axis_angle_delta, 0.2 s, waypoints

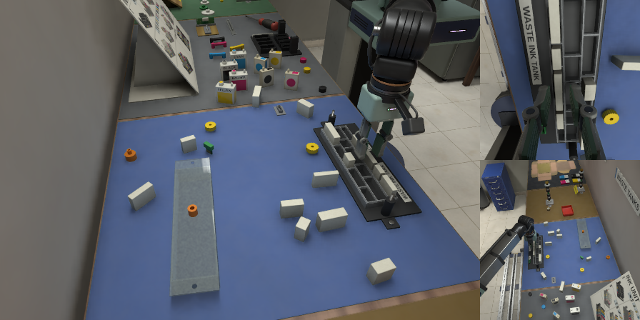R 636 -403 52, 0 0 -100, 0 -100 0, 25. Base. Camera 1093 -734 480, -74 11 -66, 17 98 -2

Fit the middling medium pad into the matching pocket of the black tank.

position: 1.3 -2.7 2.8; rotation: 0.00 0.00 1.00 13.5; gripper: 2.4
base: 0.0 0.0 0.0
